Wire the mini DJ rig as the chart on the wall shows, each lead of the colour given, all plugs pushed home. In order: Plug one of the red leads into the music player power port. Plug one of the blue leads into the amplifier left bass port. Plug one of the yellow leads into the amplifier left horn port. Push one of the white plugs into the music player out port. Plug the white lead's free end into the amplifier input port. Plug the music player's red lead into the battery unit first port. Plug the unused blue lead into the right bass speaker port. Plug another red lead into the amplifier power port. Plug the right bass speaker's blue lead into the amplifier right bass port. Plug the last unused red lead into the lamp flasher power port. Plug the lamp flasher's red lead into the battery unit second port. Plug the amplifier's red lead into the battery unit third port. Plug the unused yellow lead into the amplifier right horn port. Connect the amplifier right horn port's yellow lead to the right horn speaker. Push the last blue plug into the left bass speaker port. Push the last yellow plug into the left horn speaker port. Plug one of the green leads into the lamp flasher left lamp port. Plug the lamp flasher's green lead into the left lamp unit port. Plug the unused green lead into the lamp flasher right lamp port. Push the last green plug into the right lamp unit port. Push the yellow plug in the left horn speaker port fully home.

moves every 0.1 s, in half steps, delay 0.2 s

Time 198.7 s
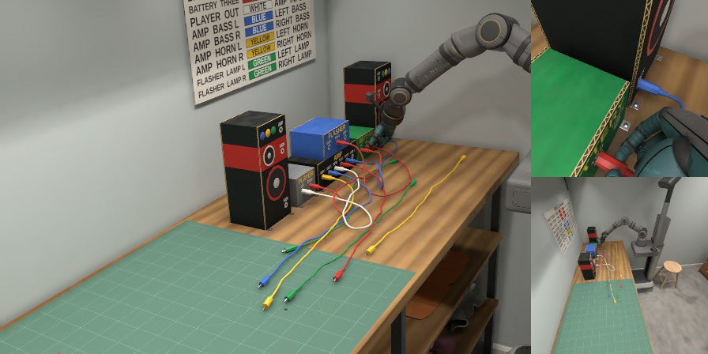C521 R565655711436576490546549574004t515527590i515550592m505537553e638564655

R531454468501492497500i499503500m500500501
R531448438505484496500t500497500i499505500m500499505
R525446412507476495500m500498506
R516452386509468497500t500499501m500499506
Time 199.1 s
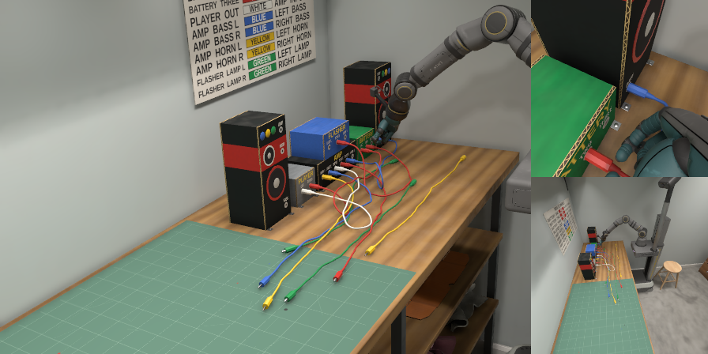C521 R569650708437577489544548576007t514525590i515552592m505537553e641560654

R506458370511462496500m500500505
R498466360511460496500t500500501
R490472355511460496500e506446417
R484478352512460498500
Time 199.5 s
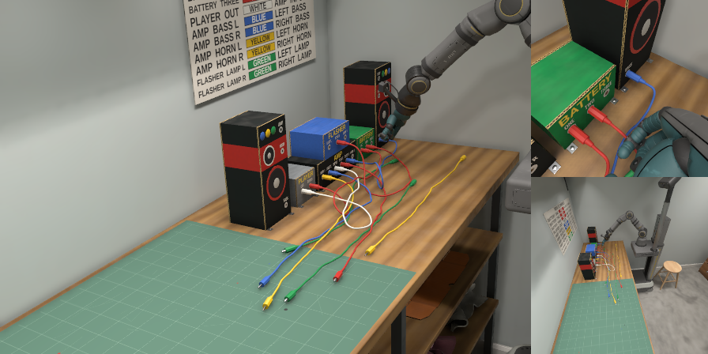C521 R571642690441579483532543585010t514523591i514556591m505536561e645547645

R480482352512458498500
R476484353513458500500
R474488354513460500500
R470490353511460500500m500500501
